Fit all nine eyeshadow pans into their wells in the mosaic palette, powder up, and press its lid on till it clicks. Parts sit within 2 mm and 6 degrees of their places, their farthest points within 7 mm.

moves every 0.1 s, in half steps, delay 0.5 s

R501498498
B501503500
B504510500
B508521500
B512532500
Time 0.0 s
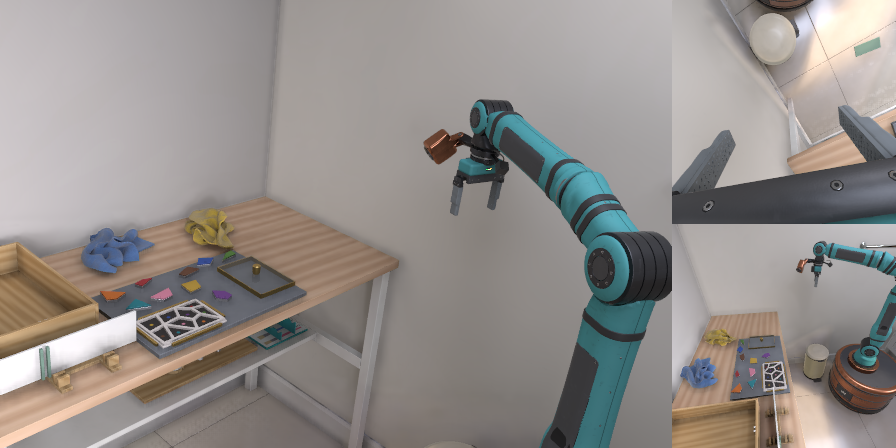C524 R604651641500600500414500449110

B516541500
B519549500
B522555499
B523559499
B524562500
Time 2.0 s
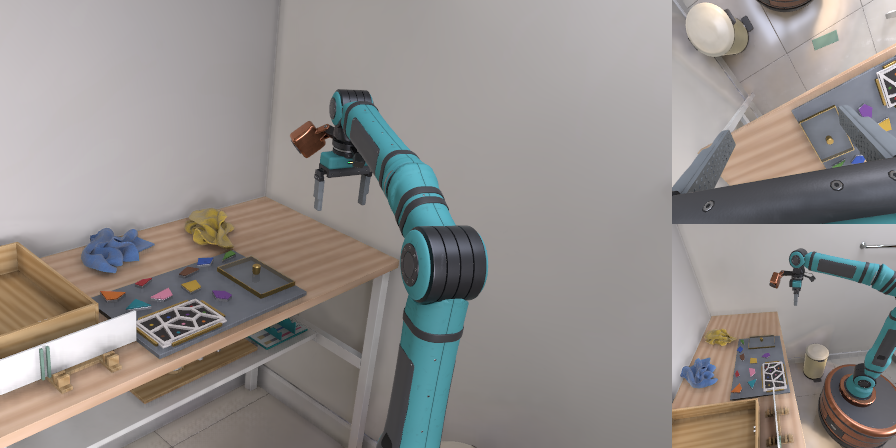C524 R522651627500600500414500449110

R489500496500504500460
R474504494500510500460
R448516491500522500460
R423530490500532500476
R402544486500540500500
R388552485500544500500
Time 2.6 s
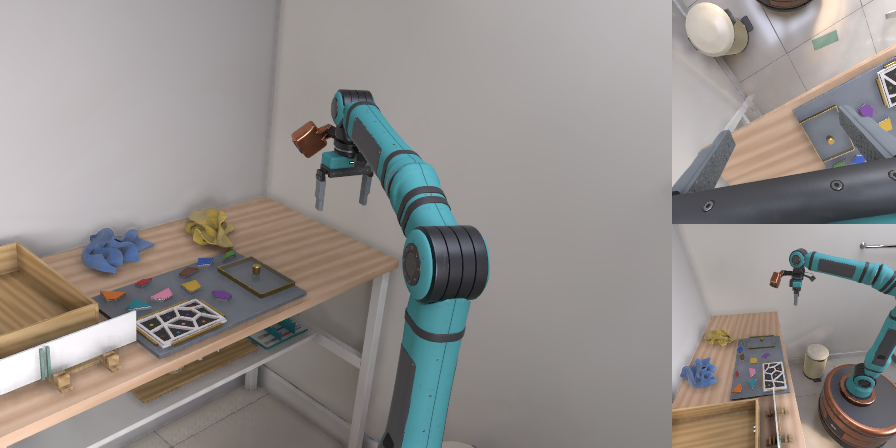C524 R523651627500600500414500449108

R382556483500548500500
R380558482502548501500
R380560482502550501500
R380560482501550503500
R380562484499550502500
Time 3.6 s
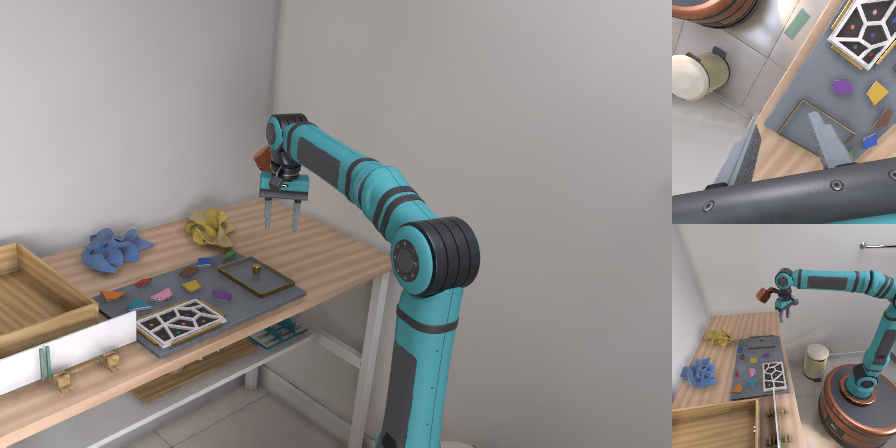C524 R487668622501600500400501499052

R380568482501550503500
R380568482501548503500
R380570484499548502500
R382572485500548500500
R382572485500548500500
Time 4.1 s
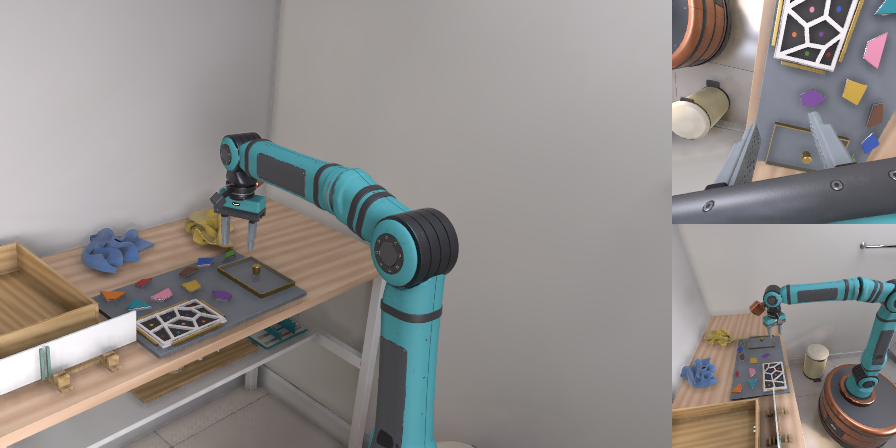C524 R462682620501600500405501532052

R382572485500550500500
R382572485499550502500
R382572485499548502500
R392570485499544502500
R404564487499538502500
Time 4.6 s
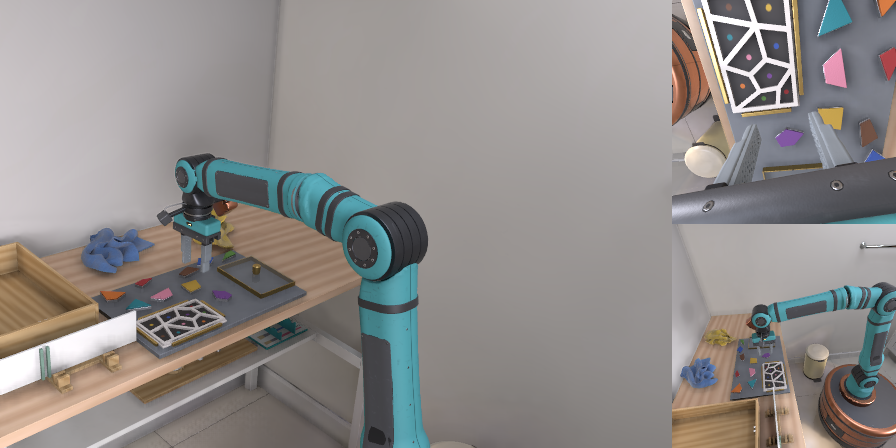C524 R438696616501600500421500562052

R429552490499530502500
R451538494500522500500
R474522496
hold
R498502499
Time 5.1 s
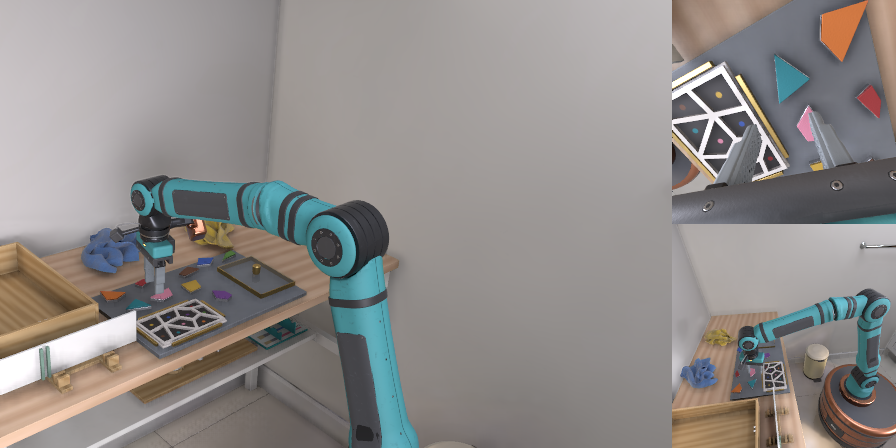C524 R415711613501600500445500584052

hold
hold
hold
hold
R505494498
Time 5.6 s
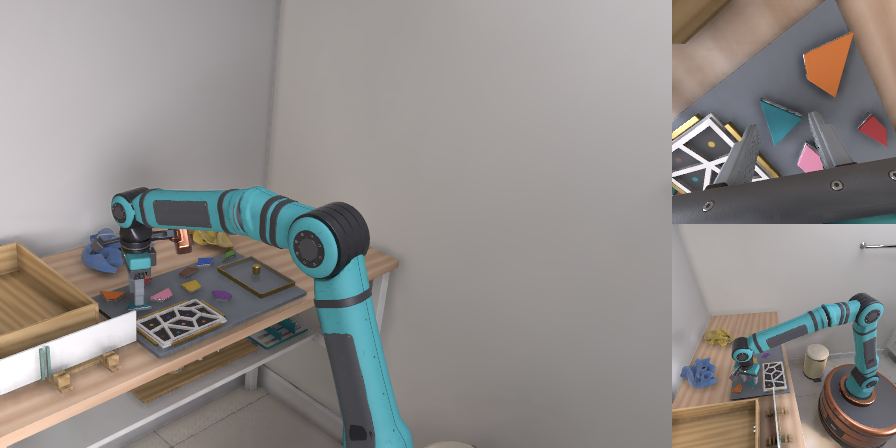C524 R407717612501600500456501590052

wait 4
R502508501501500503500
R501518503
R501524503
R501524503
hold
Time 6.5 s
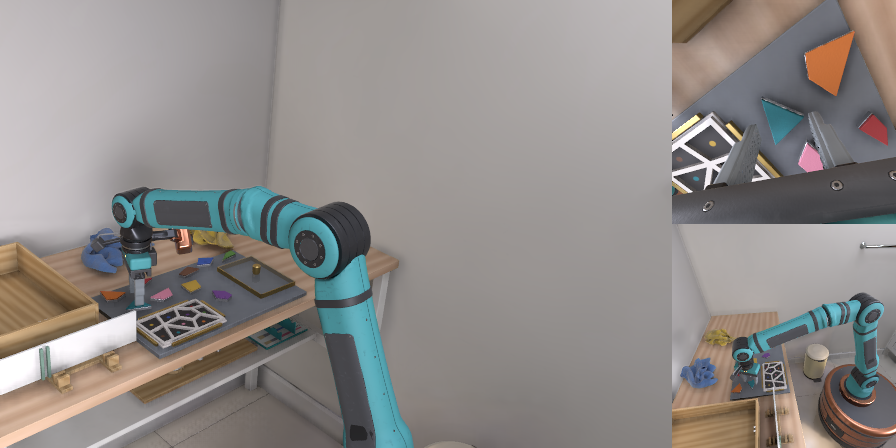C524 R407717612501600500456500590052

R502506501500500500487
hold
hold
hold
R503496499
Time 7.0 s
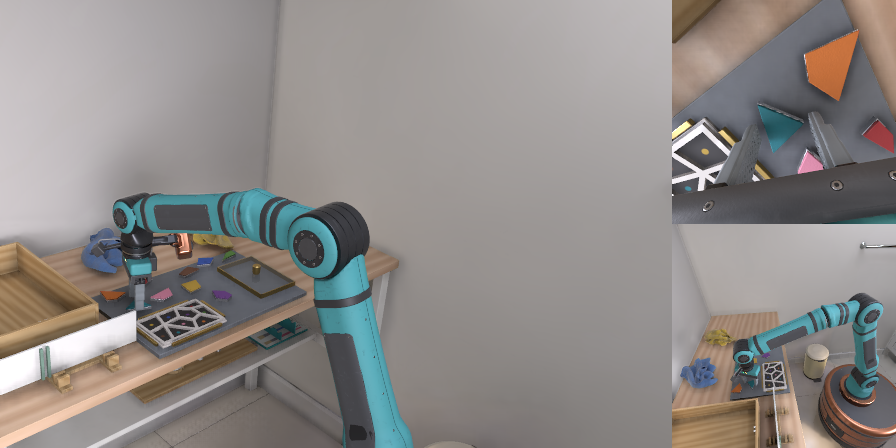C524 R407721613500600500456500590052

R503484499
R503474499499498502500
R506468496499490502500
R512470492500478500500
R520476482500456500500
R529480475502434501500
R536482467502416501500
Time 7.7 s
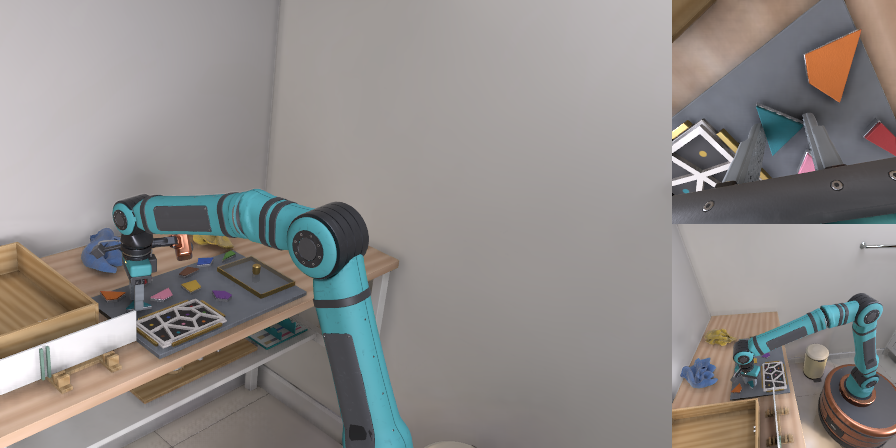C524 R407721613500600500456500590041

R541482464502406501500
R542486463500400500500
R544488463500398500500
R545488461500398500500
R545490461502398501500
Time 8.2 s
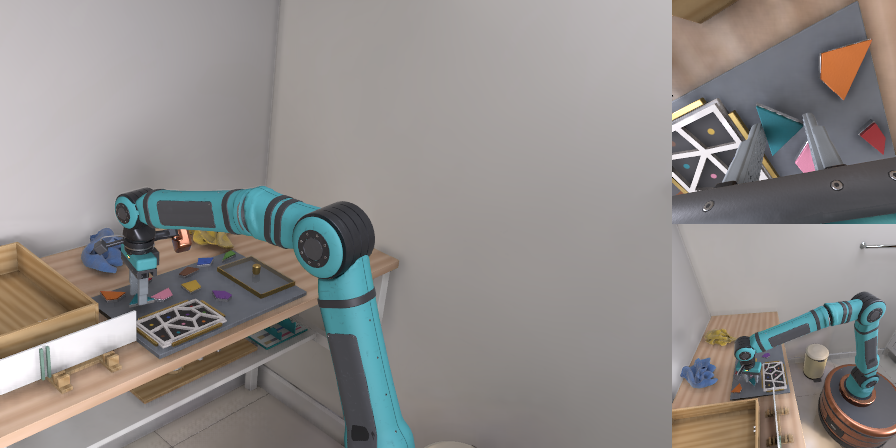C524 R409717611500600500439500579041

R545490459502398501500
R543494461502396501500
R543494461500396500500
R543496461500396500500
R545498461500398500500
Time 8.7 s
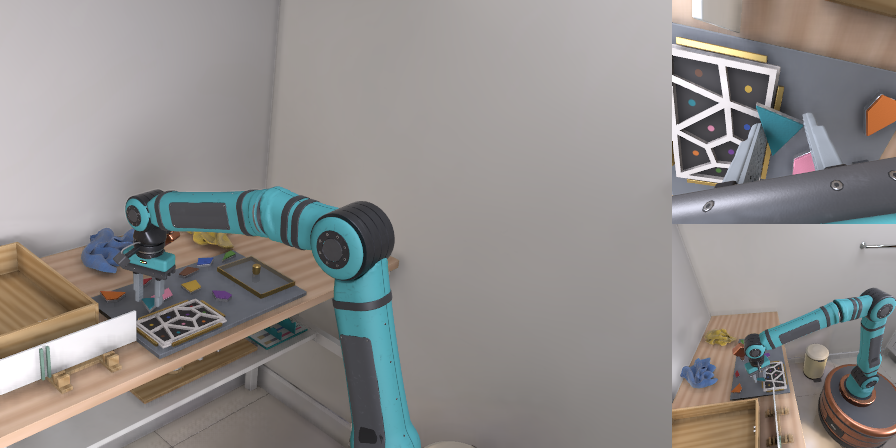C524 R417714604499600500403500524041

R545500461500398500500
R545502461500398500500
R544504463500398500500
R541504466500406500500
R535506469500418500500
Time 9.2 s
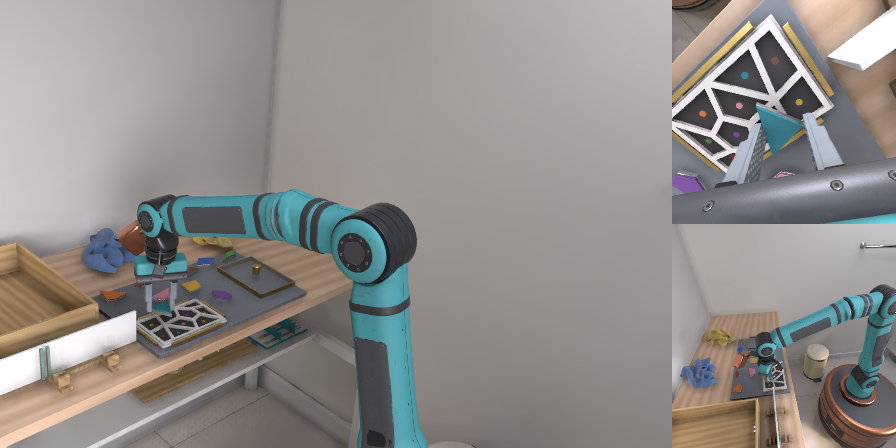C524 R425713596499600500411500454041

R528508476500436500500
R519510484500456500500
R512508492500474500500
hold
hold
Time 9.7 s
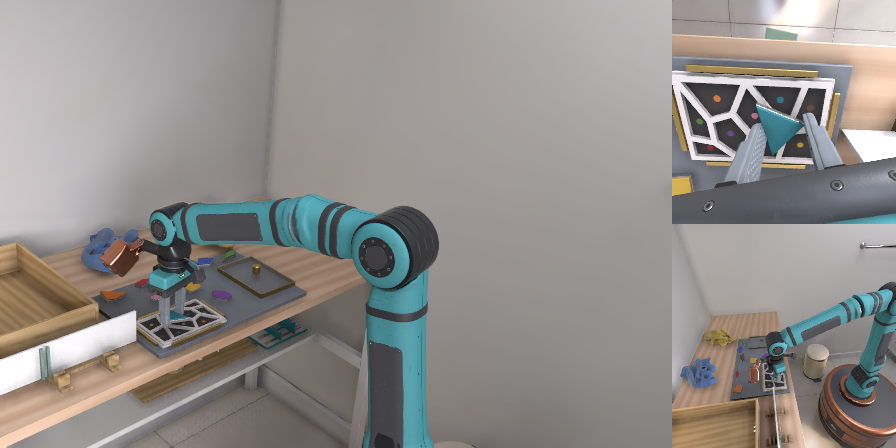C524 R434714589499600500461500408041

hold
R503498499
hold
hold
R503504499
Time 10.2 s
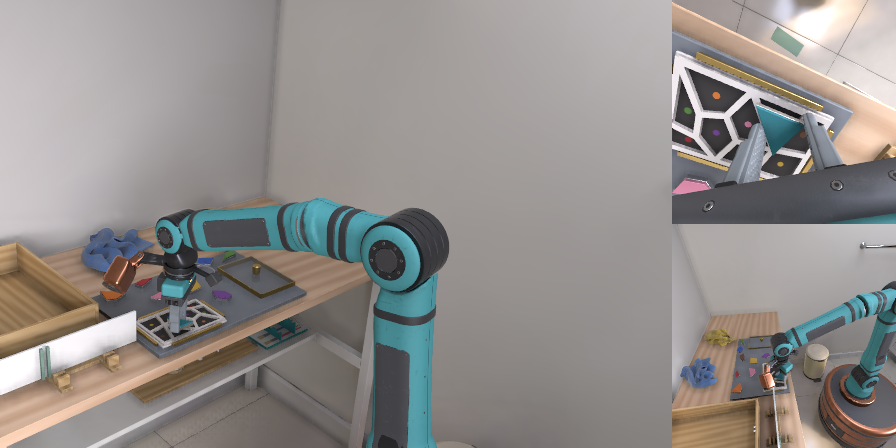C524 R437717586499600500492500400041

R503512499
R503516499
R502514501
R502512501
R502510501
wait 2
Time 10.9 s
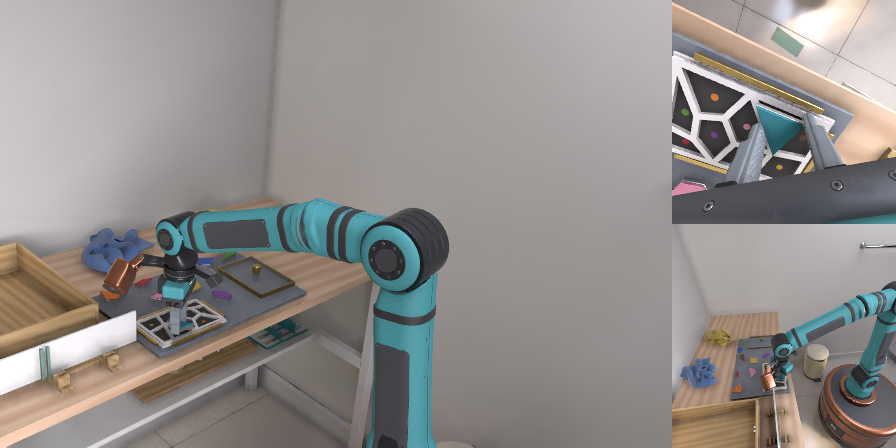C524 R437718585500600500492500400041

hold
hold
hold
R501500498
hold
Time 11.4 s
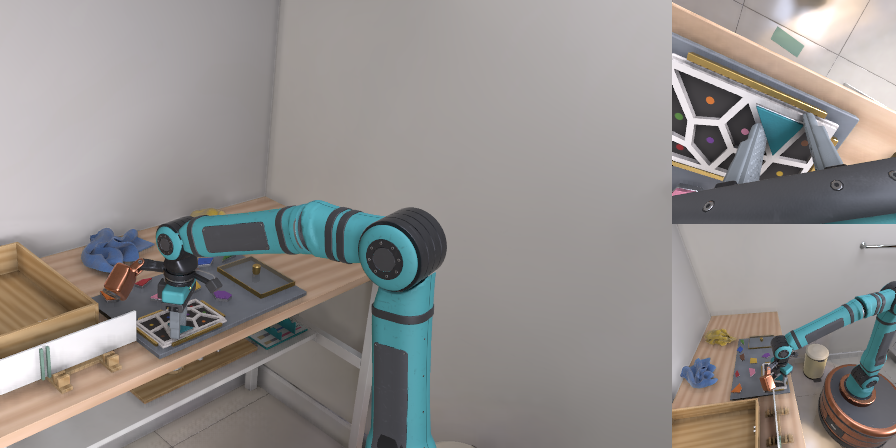C524 R437720586500600500492500400041

hold
R501500498500500500503
hold
R503492499
R503480499
R498472506500496500500
R492468516500490500500
R476470540500474500500
R457474567500456500500
R441480593500438500490
